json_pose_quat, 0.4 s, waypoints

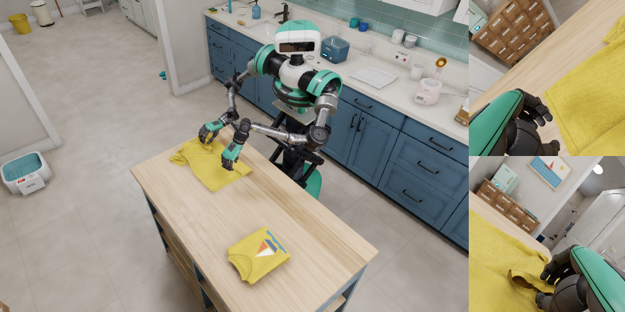R 560 -149 35, 57 -6 -82, 82 -7 57, 19, tips 15 30 124, 21 64 125, 4 64 125, -13 65 122, -28 67 109. L 593 140 110, -14 -1 -99, -99 4 14, 30, tips 15 -24 124, 21 -69 125, 4 -70 125, -13 -70 122, -28 -72 109. Base. Camera 1206 1036 1200, -42 -59 -69, -79 61 -5
{"right": {"position": [0.560, -0.149, 0.035], "rotation": [0.223, 0.703, 0.646, 0.197], "gripper": 0.019, "thumb": [0.015, 0.030, 0.124], "index": [0.021, 0.064, 0.125], "middle": [0.004, 0.064, 0.125], "ring": [-0.013, 0.065, 0.122], "little": [-0.028, 0.067, 0.109]}, "left": {"position": [0.593, 0.140, 0.110], "rotation": [0.054, 0.691, -0.719, -0.048], "gripper": 0.030, "thumb": [0.015, -0.024, 0.124], "index": [0.021, -0.069, 0.125], "middle": [0.004, -0.070, 0.125], "ring": [-0.013, -0.070, 0.122], "little": [-0.028, -0.072, 0.109]}, "base": [0.000, 0.000, 0.000]}

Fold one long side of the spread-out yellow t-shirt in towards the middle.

{"right": {"position": [0.570, -0.149, 0.033], "gripper": 0.020, "thumb": [0.015, 0.029, 0.124]}}
